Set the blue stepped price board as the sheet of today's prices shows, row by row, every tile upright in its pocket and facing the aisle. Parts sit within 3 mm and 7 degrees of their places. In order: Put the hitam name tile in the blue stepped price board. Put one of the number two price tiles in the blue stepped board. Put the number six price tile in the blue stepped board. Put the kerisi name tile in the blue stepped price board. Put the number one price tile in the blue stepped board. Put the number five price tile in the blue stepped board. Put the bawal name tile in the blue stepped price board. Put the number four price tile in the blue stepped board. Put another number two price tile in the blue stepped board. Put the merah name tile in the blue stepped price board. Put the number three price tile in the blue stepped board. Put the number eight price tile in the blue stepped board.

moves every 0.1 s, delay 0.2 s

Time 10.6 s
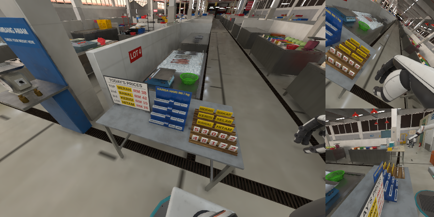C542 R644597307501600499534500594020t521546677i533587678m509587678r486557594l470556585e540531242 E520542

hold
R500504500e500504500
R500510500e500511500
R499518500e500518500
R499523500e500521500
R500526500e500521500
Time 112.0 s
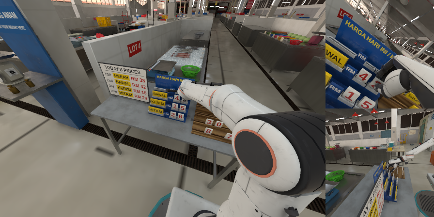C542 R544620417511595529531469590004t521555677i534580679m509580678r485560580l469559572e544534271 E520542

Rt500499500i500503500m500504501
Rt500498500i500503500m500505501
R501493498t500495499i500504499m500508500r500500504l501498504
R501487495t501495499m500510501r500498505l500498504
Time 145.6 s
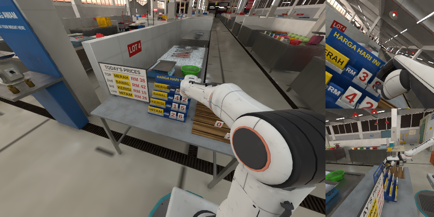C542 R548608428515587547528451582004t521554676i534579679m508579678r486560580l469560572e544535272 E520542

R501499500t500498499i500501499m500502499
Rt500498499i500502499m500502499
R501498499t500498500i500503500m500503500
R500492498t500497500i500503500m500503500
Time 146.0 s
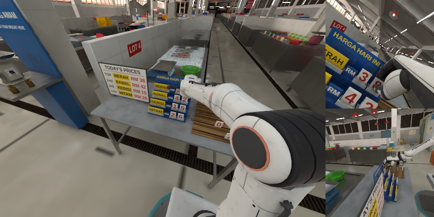C542 R548608429515587547528451582008t521552676i534581679m509581679r486560580l469560572e544535272 E520542

R500486496
R501479491t501500500m500502500
R502477486498500500500i500502500r500498503l500499502
R506475475495500501500t500500501r500499505l501497507
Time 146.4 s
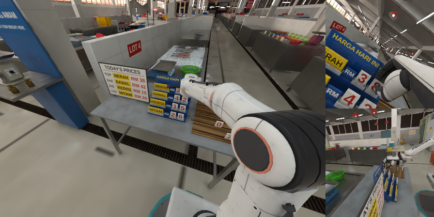C542 R548606428515587547528450582015t521549675i534584679m509584678r486560580l469560572e544535271 E520542

R510478464492500502500t500496501i500504500m500503500r500499505l501498505
R513481457490500503500t500490501i500508500m500509500r500499509l501498507
R514484454489500503500t500485501i500513500m500514500l500500504
R514486454489500503500t500483500i500516500m500516500r500499507l500500504
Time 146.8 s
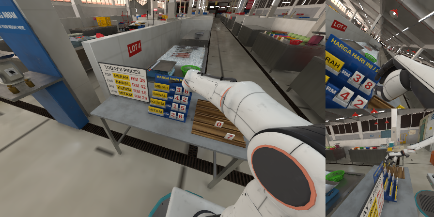C542 R550596418514590542529456585017t521548676i534587678m509586678r486559585l469557578e545532261 E520542

R513486453488500503500t500486500i500513500m500513500r500500503l501500502
R513486453488500504500r500500502l501499503
R513487456488500503500l501499501
R511490463489500502500l500499501
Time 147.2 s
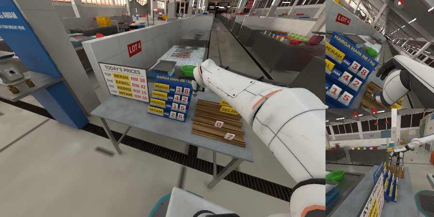C542 R555590398510595528531470590053t521530677i534604678m509604678r486557593l469557583e547530245 E520542

R508492472491500502500
R506495482
R504497490496501501500
hold
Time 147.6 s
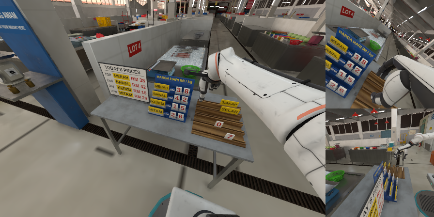C542 R559586381506599515531484594060t521526677i534607678m509607678r486557594l469555584e547531236 E520542

R501499498
hold
hold
hold
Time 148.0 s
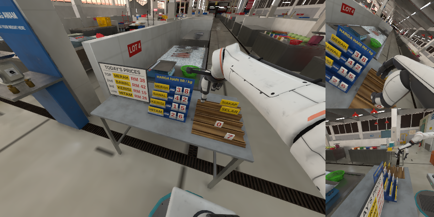C542 R560586378505599512532487594060t521526677i534607678m509607678r486557594l469555584e547531235 E520542

R501500499
hold
hold
hold
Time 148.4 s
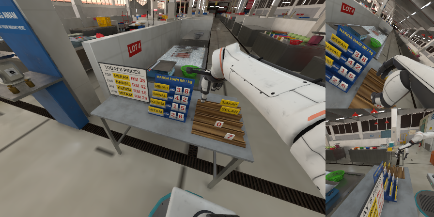C542 R560586378505599512532487594060t521526677i534607678m509607678r486557594l469555584e547531235 E520542

hold
hold
hold
hold
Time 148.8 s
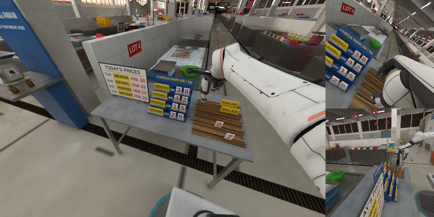C542 R560586378505599512532487594060t521526677i534607678m509607678r486557594l469555584e547531235 E520542

done
